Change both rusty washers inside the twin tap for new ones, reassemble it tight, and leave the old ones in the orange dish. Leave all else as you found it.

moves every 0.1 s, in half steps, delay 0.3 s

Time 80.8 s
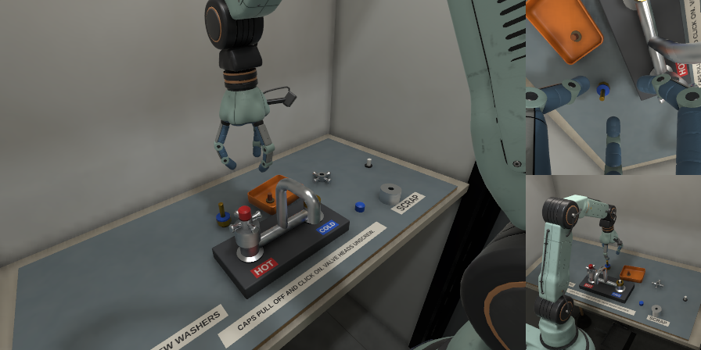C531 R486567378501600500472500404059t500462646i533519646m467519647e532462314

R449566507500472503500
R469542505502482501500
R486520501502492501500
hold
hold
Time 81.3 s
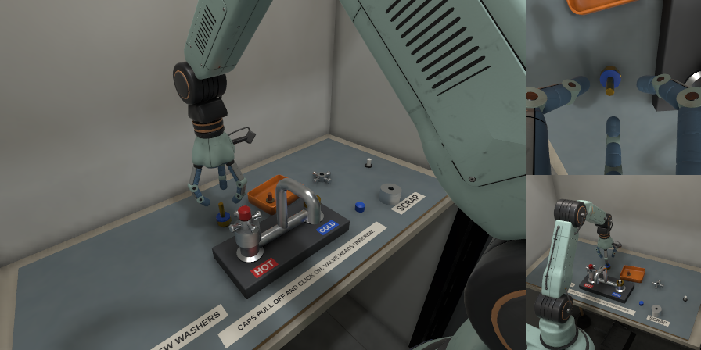C531 R469588380500600500504500400059t500462646i533519646m467519647e516474327

hold
hold
R502514501t500504501i496498501m505497500
R502532501
R500548500t500505500i496498500m505497499
R500554500t500504499i495497499m505497499
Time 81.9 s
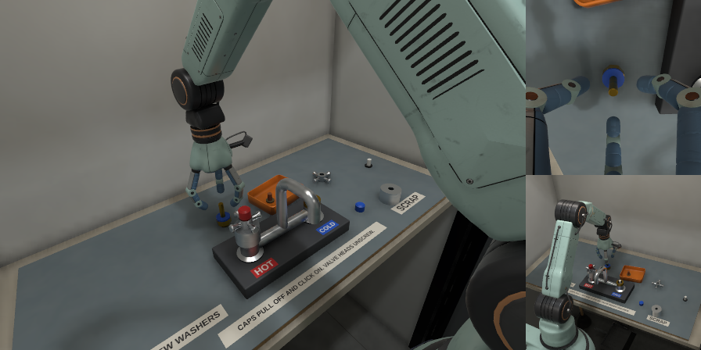C531 R468590380500600500506500400059t500462646i533519646m467519647e515475328

R500548500t500513496i484491494m516491494
R500536500t500505498i494497498m506497498
R501520498t500498501i503502501m496502501
Ri507504503m492505503
hold
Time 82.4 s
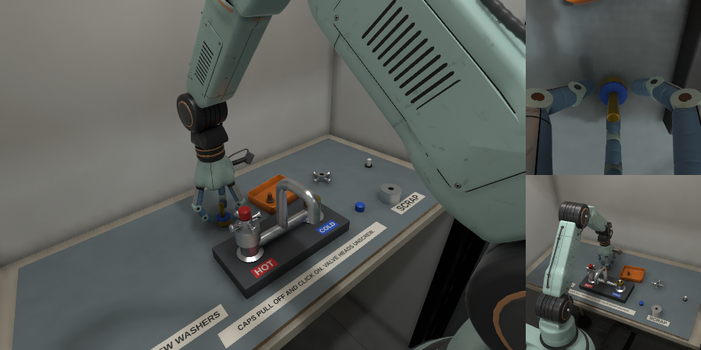C531 R468601381500600500506500400039t500471646i524514645m477513645e511481332

Ri502501501m498501501
Rt500505500i495497500m505497500
R499500502t500512500i490494500m510494500
R499502502t500512500i489494500m511494500
Rt500503499i496498498m504498498
